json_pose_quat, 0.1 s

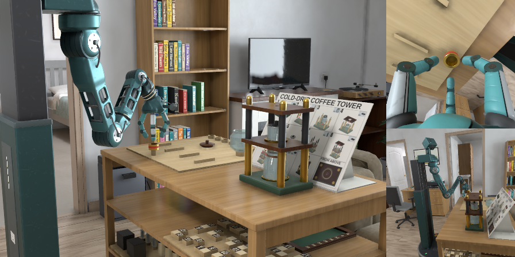R 422 139 910, 0 0 -100, -100 4 0, 56, tips 0 -36 153, 31 18 152, -31 18 152. Base. Camera -512 -1496 1273, 56 81 -18, 82 -57 -1
{"arm": {"position": [0.422, 0.139, 0.910], "rotation": [0.001, -0.693, 0.721, 0.001], "gripper": 0.056, "thumb": [0.000, -0.036, 0.153], "index": [0.031, 0.018, 0.152], "middle": [-0.031, 0.018, 0.152]}, "base": [0.000, 0.000, 0.000]}

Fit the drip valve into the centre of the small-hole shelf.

{"arm": {"position": [0.422, 0.138, 0.901], "thumb": [0.000, -0.037, 0.153], "index": [0.032, 0.018, 0.152]}}
